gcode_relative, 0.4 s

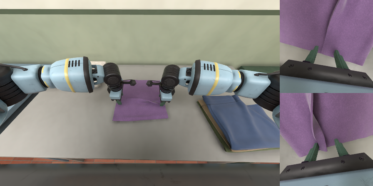R 527 -129 27, 13 -1 -99, 99 -4 13, 53. L 534 116 33, 14 0 -99, -99 4 -14, 52. Base. Head 0 50. Camera 200 0 482, 64 0 -77, 0 -100 0

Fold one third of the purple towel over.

T1 G91 G1 X27.6 Y-0.9 Z2.5
T2 G91 G1 X27.3 Y-1.9 Z2.4
